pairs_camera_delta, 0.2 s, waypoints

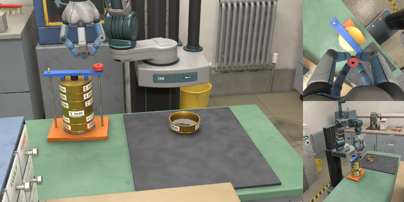R -210 -156 1220, 1 89 45, 99 -7 11, 27, tips 0 -23 157, 21 0 157, 0 23 157, -25 0 157. Base. Camera 707, 0 -89 -45

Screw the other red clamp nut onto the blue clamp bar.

position x=-55 y=-5 z=+8 rotation rx=-0.6 ry=-16.8 rz=-7.8 grip=-15 thumb thumb_x=+0 thumb_y=+14 thumb_z=-6 index index_x=-22 index_y=+0 index_z=-12 middle middle_x=+0 middle_y=-21 middle_z=-11 ring ring_x=+22 ring_y=+0 ring_z=-10 | base forward=+0 left=+0 turn_left=+0.0
